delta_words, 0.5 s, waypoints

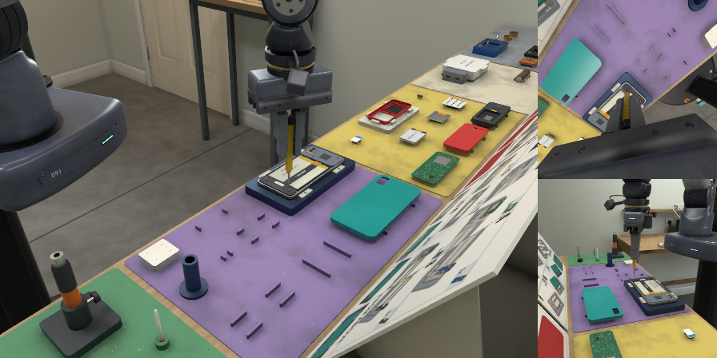R 27 344 608, 0 100 0, -94 0 -35, 11. Base. Camera 449, -1 55 83, 100 1 0

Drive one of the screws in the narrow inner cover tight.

R right 0 ccw 43 close 11 B500500500
